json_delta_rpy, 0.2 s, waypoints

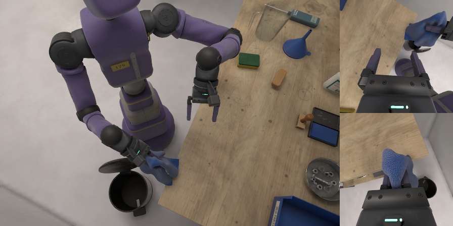R 442 -22 1024, 62 54 -57, 58 -80 -13, 17. L 377 160 1129, 61 -28 -74, -42 -91 0, 68. Camera 548 -5 1723, -34 12 -93, 36 93 -1

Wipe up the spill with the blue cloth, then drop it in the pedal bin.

{"right": {"position": {"x": -0.5, "y": -43.2, "z": -10.9}, "rotation": {"roll": -2.4, "pitch": 4.4, "yaw": -8.1}, "grip": 0.13}, "left": {"position": {"x": 0.1, "y": -0.2, "z": -0.1}}}
